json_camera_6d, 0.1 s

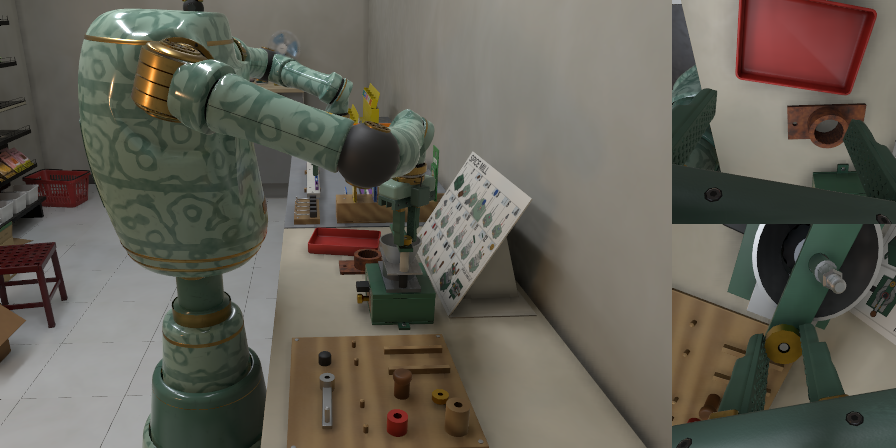R 139 26 1157, 0 94 34, 78 -21 59, 25. L 0 -137 1511, 0 94 34, 98 7 -20, 98. Base. Camera 1431, 0 -94 -34
{"right": {"position": [0.139, 0.026, 1.157], "rotation": [-0.623, -0.268, 0.735, 0.782, -0.211, 0.587], "gripper": 0.025}, "left": {"position": [0.000, -0.137, 1.511], "rotation": [0.212, -0.336, 0.918, 0.977, 0.073, -0.199], "gripper": 0.098}, "base": [0.000, 0.000, 0.000]}

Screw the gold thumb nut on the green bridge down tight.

{"right": {"position": [0.140, 0.027, 1.156], "rotation": [-0.626, -0.266, 0.733, 0.780, -0.211, 0.589], "gripper": 0.040}, "left": {"position": [0.000, -0.136, 1.511], "rotation": [0.212, -0.336, 0.918, 0.977, 0.073, -0.199], "gripper": 0.098}, "base": [0.000, 0.000, 0.000]}
